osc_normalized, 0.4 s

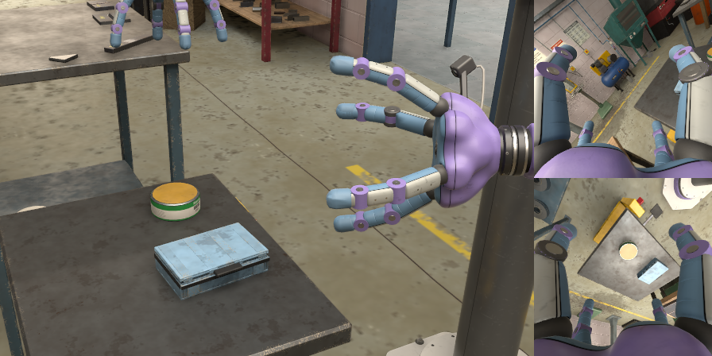R 510 -557 332, 11 14 -98, 38 91 17, 195, tips 0 -110 179, 109 0 179, 0 109 179, -109 0 179. L 716 57 346, 59 -80 -7, -80 -60 8, 195, tips 0 110 179, 110 0 179, 0 -110 179, -110 0 179. Camera 1312 507 683, -64 -62 -45, -70 71 1

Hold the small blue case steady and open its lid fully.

[0.139, -0.017, -0.266, 0.355, -0.295, -0.014, -1.00, 0.000, 0.000, 0.000, 0.000, 0.000, 0.000, 0.000, 0.000, 0.000, 0.000, 0.000, 0.000, 0.000, 0.000, 0.000, 0.000, 0.000, 0.000, -1.00, 0.000, 0.000, 0.000, 0.000, 0.000, 0.000, 0.000, 0.000, 0.000, 0.000, 0.000, 0.000]
